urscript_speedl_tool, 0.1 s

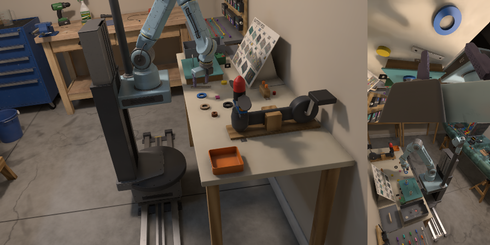R 44 648 1448, -8 99 15, -86 1 -52, 62. Base. Camera 1539, -6 52 85, 99 11 0

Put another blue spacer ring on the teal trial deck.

speedl(in_tool([0.040, 0.035, 0.071, -0.02, -0.11, -0.06]), a=5)
rq_move(37)
set_base([0.000, 0.000, 0.00])
